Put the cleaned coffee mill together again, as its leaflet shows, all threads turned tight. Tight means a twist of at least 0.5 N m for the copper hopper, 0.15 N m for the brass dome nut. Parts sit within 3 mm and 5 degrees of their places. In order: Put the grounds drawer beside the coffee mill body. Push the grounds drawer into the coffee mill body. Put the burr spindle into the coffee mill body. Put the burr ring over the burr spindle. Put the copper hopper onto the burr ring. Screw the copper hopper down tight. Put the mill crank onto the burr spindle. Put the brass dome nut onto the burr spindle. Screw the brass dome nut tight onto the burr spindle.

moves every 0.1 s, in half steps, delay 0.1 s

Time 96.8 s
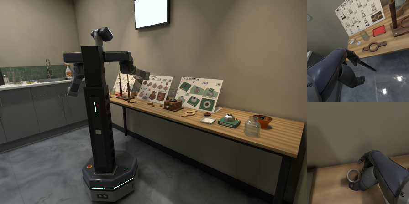C515 R470605778491593536597500523045t515506624i515588625m506544574r490541566l479539559e477547681 L317564714500600500465500406041t514482624i524425625m506425625r490460566l478461559e296579655

R501538496502496500500
R499522496
hold
R500498498
Rt500503500i501496500
Rt500511500i501488500
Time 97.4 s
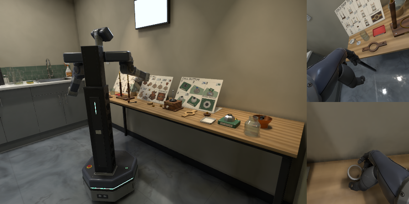C515 R470611778490593536597500525044t515507624i515587625m506544574r490541566l479539559e477549680 L317564714500600500465500406041t514482624i524425625m506425625r490460566l478461559e296579655

Ri500488500
Rt500510500i500494500
Rt500498500
Rt500501500i500495500m500500499
Rt501505499i501490499m500500497r500500497l500500498
Rt501510498i501488498
R500496498i501490498m500500497r500500497l501500497
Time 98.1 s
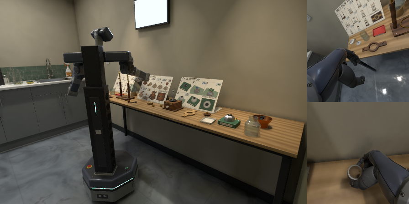C515 R470611778490593536597500525031t515514625i515576626m506544572r490541564l479539558e477549680 L317564714500600500465500406041t514482624i524425625m506425625r490460566l478461559e296579655

R500482498t500513498i501488498m500500497r500500497
R498464498m500500497l501501498
R494446499500498500500m500500497r500500497l500500498
R488436498500496500500t501513499m500500497l500500498
R490444500500496500500m500500497r500501497l500500498e507474505
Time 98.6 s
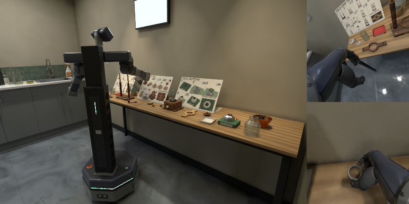C515 R469602778490593536597500526031t515514624i515575625m506544568r490541560l479540555e479546680 L317564714500600500465500406041t514482624i524425625m506425625r490460566l478461559e296579655

R492462499500496500500e505478505
R496480499m500500497r500501497l500501498
hold
hold
Rm500501499r500501499l500501499
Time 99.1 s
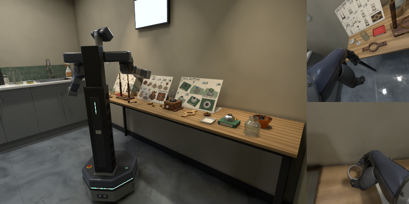C515 R468596779490593536596500528030t515514624i515575625m506544564r490541557l478541552e480543681 L317564714500600500465500406041t514482624i524425625m506425625r490460566l478461559e296579655

R498494498500498500500
R491478496500492500500
R481460494500486500500
R471436494500476500500
R461416493500468500500e522466494
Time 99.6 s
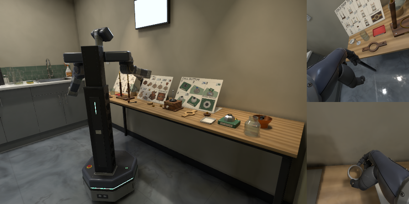C515 R464590778487593535593500536031t515514624i515575625m506545563r490542556l478542551e483540680 L317564714500600500465500406041t514482624i524425625m506425625r490460566l478461559e296579655

R459406488500466500500e524460492
R465404481500470500500e524460490
R475402473500476502500e525460488
R484406464500484502500e523460488
R495424464500492500500
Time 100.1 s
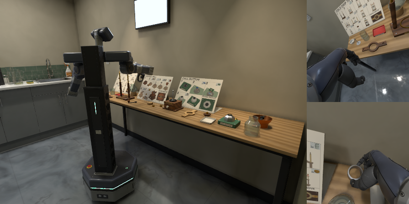C515 R455564773478593530581500559031t515514624i515575625m506545563r490542556l478542551e490529677 L317564714500600500465500406041t514482624i524425625m506425625r490460566l478461559e296579655

R500440467500496500500
R505446464
R509444455500496500500
R514440437500490500500e540474463
R515440419500482500500
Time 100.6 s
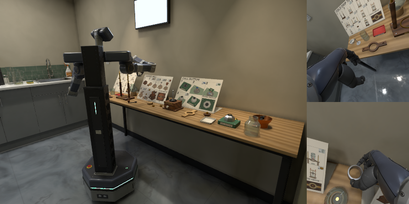C515 R456548763477593529578500563031t515514624i515575625m506545563r490542556l478542551e497523670 L317564714500600500465500406041t514482624i524425625m506425625r490460566l478461559e296579655

R517452408500474502500
R521466402500470502500
R521476400498466500500e551514416
R519478398498464500500e545518411
R519478400500462502500e535526413
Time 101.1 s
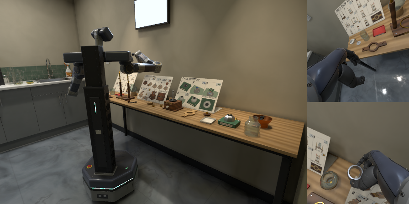C515 R461538737470593522559499581031t515514624i515575625m506545563r490542556l478542551e510525649 L317563714500600500465500406041t514482624i524425625m506425625r490460566l478461559e296579655

R518480406500464502500t502512499r499501499e525532421
R514484427500472500500e515526442
R509490453500482500500e507516465
R502494476e503506482
R500498492498496502500
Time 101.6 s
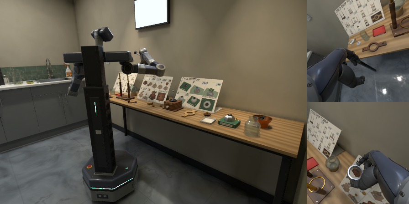C515 R464534718466593515537499593031t515514624i515575625m506545563r489543556l478542551e515530635 L317563714500600500465500406041t514482624i524425625m506425625r490460566l478461559e296579655

hold
R500498498
hold
B498497498
B495491495
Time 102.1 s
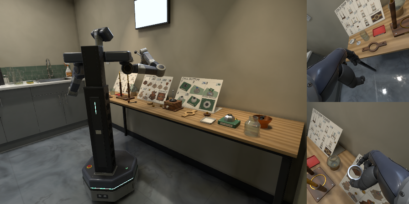C515 R465534717465593514537500593031t516514624i515575625m506545563r489543556l478542551e515531634 L317564714500600500465500406041t514482624i524425625m506425625r490460566l478461559e296579655

B491484491
B488478488
B484472484
B481467480
B477462477
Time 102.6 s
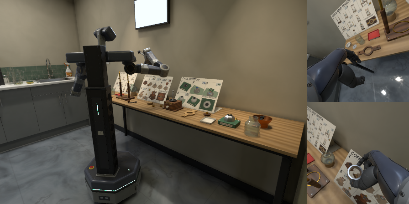C515 R480534706466593515541500591031t516514624i515575625m506545563r489543556l478542551e529531619 L333564710500600500461500408041t514482624i524425625m506425625r490460566l478461559e311579651

B475457475
B472453473
B470449470
B467446468
B466443466
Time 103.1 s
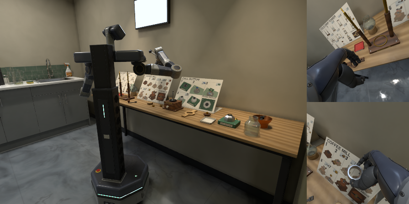C515 R514534679468593518550500587031t516514624i515575625m506545563r489543556l478542551e554531585 L367564697500600500452500412041t514482624i524425625m506425625r490460566l478461559e341579640

B464441465
B464439464
B463439464
B463439464
B463439464
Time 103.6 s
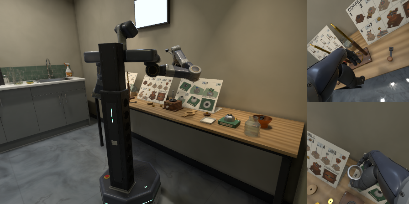C515 R553534637470593523561500579031t516514624i515575625m506545563r489543556l478542551e580531538 L411564675500600500440500420041t514482624i524425625m506425625r490460566l478461559e377579623

B464440465
B465442466
B467445467
B469448469
B471451471
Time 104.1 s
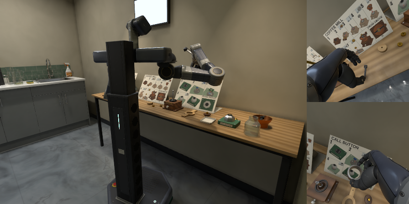C515 R585534592473593527571500570031t516514624i515575625m506545563r489543556l478542551e599531492 L449563648500600500430500428041t514482624i524425625m506425625r490460566l478461559e408579602

B474455474
B477460477
Rt500512498 B479465480
B482471482
B486477486
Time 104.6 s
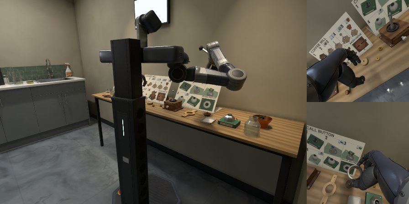C515 R604534559476593529577500564031t515514624i515575625m506545563r489543556l478542551e608531460 L474563627500600500424500435041t514482624i524425625m506425625r490460566l478461559e427579585

B490482490
B494488493
hold
hold
hold
